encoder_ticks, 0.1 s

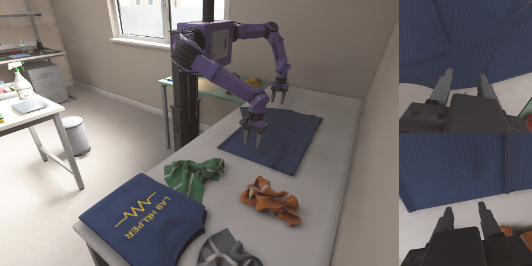R joints 98 58 51 102 -75 -67 -25, 474 -307 872, 2 0 -100, 100 -6 2, 49. L joints 98 55 51 112 -81 -68 -16, 434 248 872, 1 0 -100, -100 5 -1, 50. Torso joints 837. Base. Camera 722 -1154 1416, -46 73 -50, 85 53 0
3164,2709,2633,3210,1196,1283,1768,49,3161,2679,2632,3324,1129,1272,1862,50,837,0,0,2048

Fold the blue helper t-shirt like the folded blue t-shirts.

3181,2756,2600,3293,1147,1285,1814,49,3173,2713,2589,3435,1054,1273,1954,50,837,0,0,2048
